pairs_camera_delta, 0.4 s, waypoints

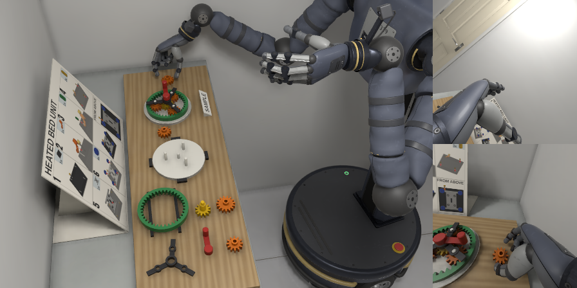R -164 -234 1649, -7 94 35, -99 -11 12, 32, tips 15 15 124, 15 79 125, 6 44 74, -10 40 66, -21 39 60. L 124 -199 992, -89 -36 26, 44 -63 64, 96, tips 15 12 123, 21 -106 124, 4 -106 125, -13 -107 122, -28 -104 102. Camera 1096, -1 -68 -73

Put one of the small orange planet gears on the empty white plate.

R: position x=+0 y=+15 z=+15 rotation rx=+0.0 ry=+0.0 rz=+0.2 grip=-9 thumb thumb_x=+0 thumb_y=+7 thumb_z=+0 index index_x=+0 index_y=-7 index_z=+0 middle middle_x=+0 middle_y=+0 middle_z=+0 ring ring_x=+0 ring_y=+0 ring_z=-1 little little_x=+0 little_y=+0 little_z=+0 | L: position x=+1 y=+0 z=-1
